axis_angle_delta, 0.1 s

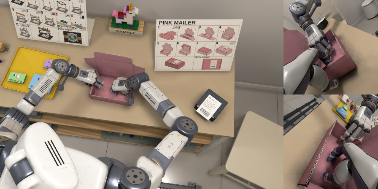R 512 -32 17, 1 -1 -100, 0 100 -1, 32, tips 15 21 124, 23 66 124, 6 69 125, -10 41 61, -22 40 56. L 517 107 35, 7 -22 -97, -3 98 -22, 40, tips 15 -19 124, 24 -74 126, 7 -74 125, -10 -39 61, -22 -39 58. Base. Camera 48 -254 1330, 34 8 -94, 23 -97 0

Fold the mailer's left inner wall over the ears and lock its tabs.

right position: -0.1 -0.1 -2.4; rotation: 0.38 0.86 0.35 1.1; gripper: 1.7; thumb: 0.0 0.6 0.0; index: 0.0 0.4 0.1; middle: 0.0 0.0 0.0; ring: 0.0 0.0 -0.1; little: 0.1 0.0 0.0
left position: 0.2 0.3 -1.6; rotation: 0.35 0.94 -0.01 3.6; gripper: 4.0; thumb: 0.0 0.0 0.1; index: 0.0 0.0 0.0; middle: 0.0 0.0 0.0; ring: 0.0 -0.1 1.5; little: 0.1 0.0 0.1
base: 0.0 0.0 0.0
